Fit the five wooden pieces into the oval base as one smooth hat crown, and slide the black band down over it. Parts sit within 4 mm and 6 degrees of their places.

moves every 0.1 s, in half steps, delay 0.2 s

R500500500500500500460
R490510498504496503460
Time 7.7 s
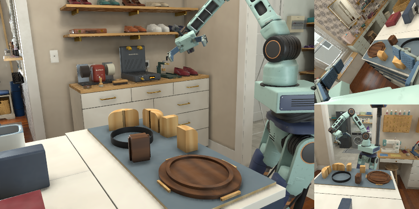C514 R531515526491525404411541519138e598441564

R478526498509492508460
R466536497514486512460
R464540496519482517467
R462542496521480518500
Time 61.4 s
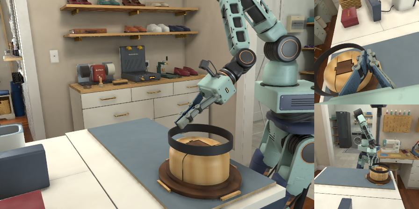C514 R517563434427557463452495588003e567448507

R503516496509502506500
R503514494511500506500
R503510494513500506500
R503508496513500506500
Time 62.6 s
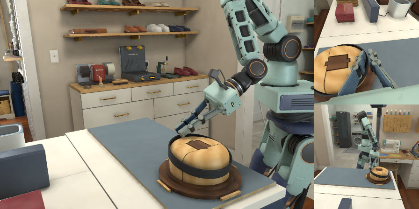C514 R518568433420555475455473585013e565453494

hold
hold
R500486500500496498500
R498472502501492494486
R495478505504482490500
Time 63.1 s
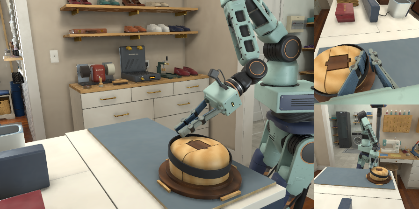C514 R518568433421555475454474585013e565453494

R493494507505474485500
R493502507505470483500
R495502507503468482500
R495504507503466482500
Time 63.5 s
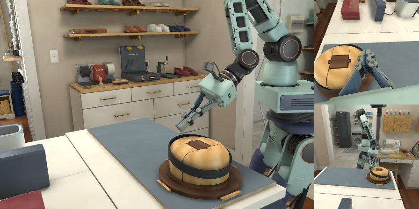C514 R517564433429562467442476578000e569446503

R492504509503468484500
R494506509501468484500
R494506509500466486500
R494506511500466486500
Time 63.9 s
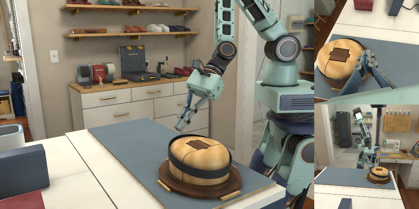C514 R516565435447571453423483561000e570444515

R494506509498466486500
R494508509496468485500
R494510509496472487500
R497518506497482493500
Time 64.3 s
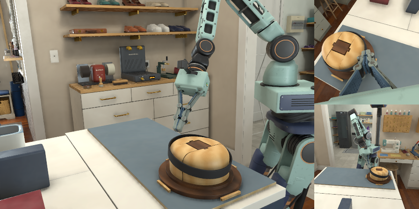C514 R515567437469576443408492539000e565448529

R500528502498492498500
R500530500
R498528500
R497528504
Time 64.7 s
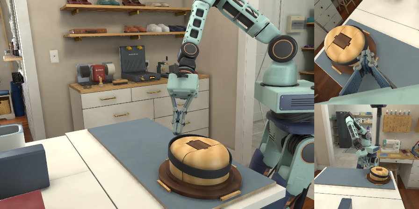C514 R515570438483576438403499525000e559456537

R497530506
R497532506
R500532502
R500528500
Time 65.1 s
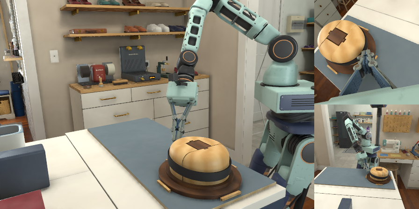C514 R514577439483576437403499525000e555461538

R500522500
hold
hold
hold
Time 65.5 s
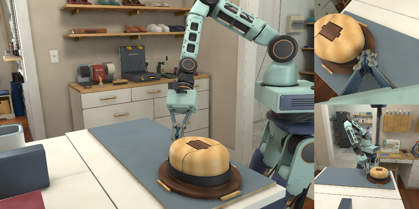C514 R514583439483576437403499525000e552466538

R500500500
R502498502
R505478517
R509456532498500500540
R513442543491500503540
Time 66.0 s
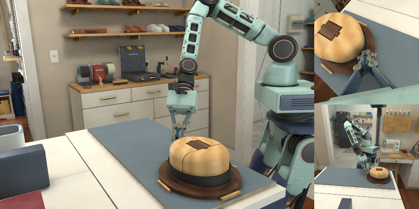C514 R514583439483576437403499525000e552466538

R513436547485500504540
R512430549481500505540
R514428549481500505540
R513432545481500505540
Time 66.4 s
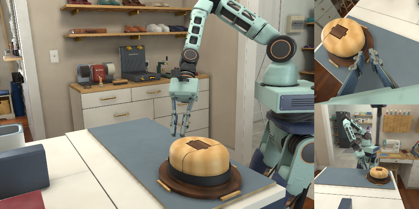C514 R516571447481572433403499526023e560461552

R510442538483500503540
R504464523488500502540
R503488507494498501540
R500500498498498500540
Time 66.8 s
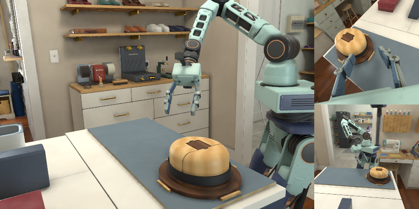C514 R519557457478562425404499527080e572463572

R498500500500500500529
hold
R500500500
hold
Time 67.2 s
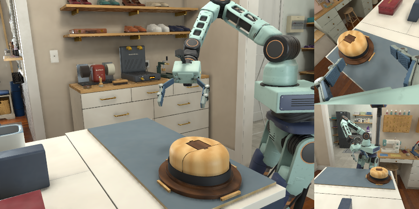C514 R519555458479560423403499526136e573465575

hold
hold
hold
hold
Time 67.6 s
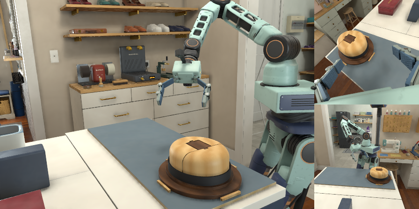C514 R519555458479560423404499526138e573465575

hold
hold
hold
hold
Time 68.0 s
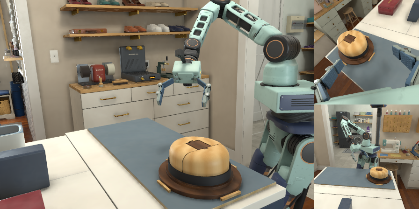C514 R519555458479560423404499526138e573465575

done
